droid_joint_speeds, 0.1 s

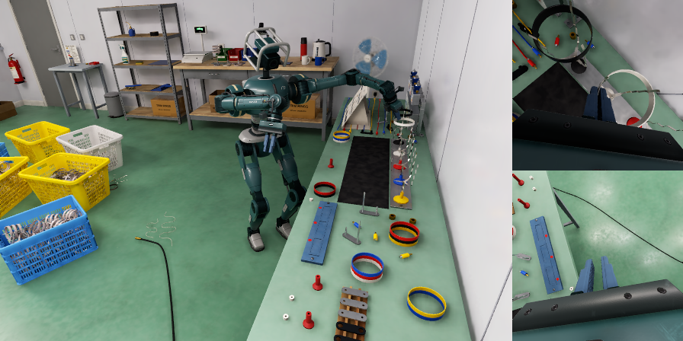R joints 107 30 -97 67 73 -96 83, 630 -286 274, 30 -40 -87, -77 -64 2, 15. L joints 115 64 -115 74 71 -92 89, 499 582 213, 4 50 -87, 99 -14 -4, 3. Torso joints 361. Base. Camera 1835 -843 887, -82 33 -47, 41 91 -6

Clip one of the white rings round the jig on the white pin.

[0.00, 0.00, 0.00, 0.00, 0.00, 0.00, 0.00, 0.86, 0.00, 0.00, 0.00, 0.00, 0.00, 0.00, 0.00, 0.86, 0.000, 0.000, 0.000, 0.00]
